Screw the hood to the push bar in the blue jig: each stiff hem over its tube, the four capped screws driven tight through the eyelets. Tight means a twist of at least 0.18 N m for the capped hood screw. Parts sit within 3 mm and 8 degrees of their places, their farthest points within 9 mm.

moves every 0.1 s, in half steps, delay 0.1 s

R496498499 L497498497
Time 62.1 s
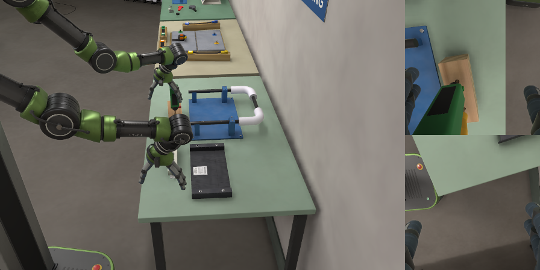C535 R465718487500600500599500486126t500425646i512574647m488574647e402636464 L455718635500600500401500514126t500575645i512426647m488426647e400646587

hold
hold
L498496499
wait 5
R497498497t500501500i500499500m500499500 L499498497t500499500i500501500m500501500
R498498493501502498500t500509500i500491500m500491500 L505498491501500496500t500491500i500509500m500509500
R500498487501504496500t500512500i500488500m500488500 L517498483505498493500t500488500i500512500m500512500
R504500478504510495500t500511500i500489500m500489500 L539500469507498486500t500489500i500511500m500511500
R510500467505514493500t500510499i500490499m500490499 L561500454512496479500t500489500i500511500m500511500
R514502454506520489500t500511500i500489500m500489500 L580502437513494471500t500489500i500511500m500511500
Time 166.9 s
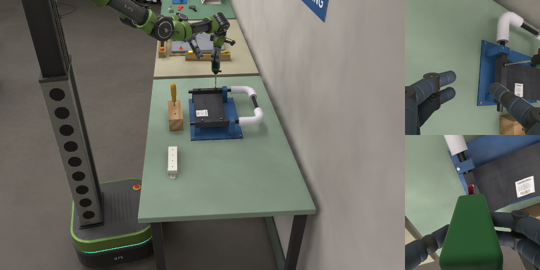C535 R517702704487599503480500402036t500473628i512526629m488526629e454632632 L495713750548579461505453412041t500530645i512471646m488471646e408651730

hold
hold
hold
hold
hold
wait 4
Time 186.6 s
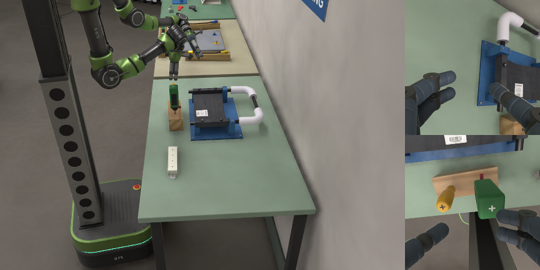C535 R464699657487599498505498400054t500464633i512535634m488535634e404665592 L496713750548579461505453412041t500530645i512471646m488471646e408651730

R497490539
R497496520
hold
R498498499
hold
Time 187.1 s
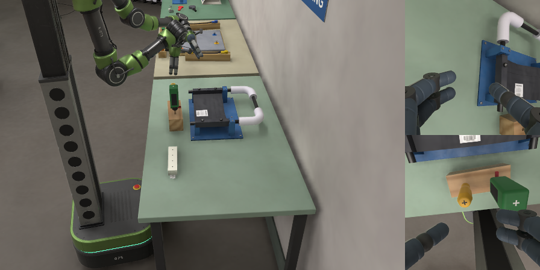C535 R464698664487599498505498400054t500464633i512535634m488535634e406665595 L495713750548579461505453412041t500530645i512471646m488471646e408651730

hold
hold
hold
hold
hold
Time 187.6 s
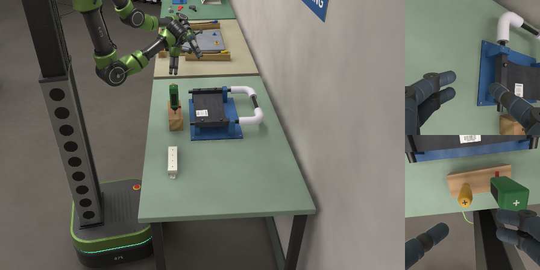C535 R464698664487599498505499400054t500464633i512535634m488535634e406665595 L495713750548579461505453412041t500530645i512471646m488471646e408651730

hold
hold
hold
hold
hold
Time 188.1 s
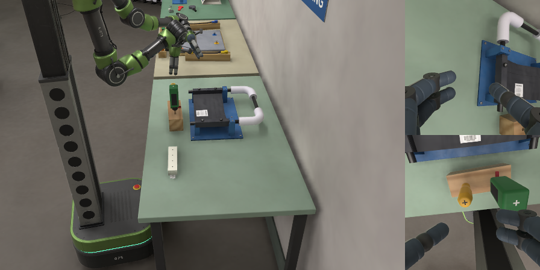C535 R464698664487599498505499400054t500464633i512535634m488535634e406665595 L495713750548579461505453412041t500530645i512471646m488471646e408651730

done
